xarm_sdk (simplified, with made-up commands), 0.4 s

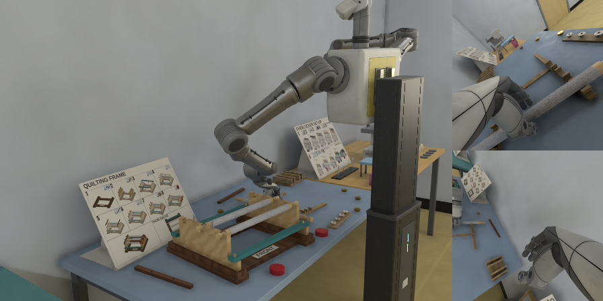R 534 -427 533, -1 0 -100, 77 64 -1, 31, tips 15 27 134, 25 74 136, 6 74 136, -11 74 131. L 401 117 30, 0 0 -100, -2 100 0, 36, tips 14 -24 134, 25 -77 136, 6 -77 135, -12 -77 131. Base. Camera -819 1605 739, 69 -68 -22, -71 -71 -3
right.set_servo_cartesian([533.7, -426.7, 532.7, -179.7, -0.2, 130.0])
right.set_gripper_position(250)
right.move_thumb(14.7, 27.4, 134.4)
right.move_index(25.4, 74.0, 135.6)
right.move_middle(6.0, 74.2, 135.9)
right.move_ring(-11.5, 74.3, 131.4)
left.set_servo_cartesian([401.2, 116.9, 30.4, 180.0, -0.1, -178.7])
left.set_gripper_position(299)
left.move_thumb(14.2, -24.3, 134.4)
left.move_index(25.2, -77.0, 135.6)
left.move_middle(6.5, -76.8, 135.3)
left.move_ring(-11.7, -77.0, 131.4)
base.move(0.0, 0.0, 0.0)

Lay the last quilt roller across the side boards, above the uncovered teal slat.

right.set_servo_cartesian([533.7, -426.5, 532.7, -179.7, -0.1, 130.0])
right.set_gripper_position(251)
right.move_thumb(14.8, 26.8, 134.4)
right.move_index(25.3, 74.3, 135.8)
right.move_middle(6.0, 73.7, 135.9)
left.set_servo_cartesian([401.5, 117.0, 30.5, 180.0, -0.1, -178.7])
left.set_gripper_position(168)
left.move_thumb(15.8, -33.1, 134.4)
left.move_index(25.2, -67.6, 135.7)
left.move_middle(6.5, -69.1, 135.3)
left.move_ring(-11.7, -68.7, 131.4)
base.move(0.2, 0.0, 0.0)
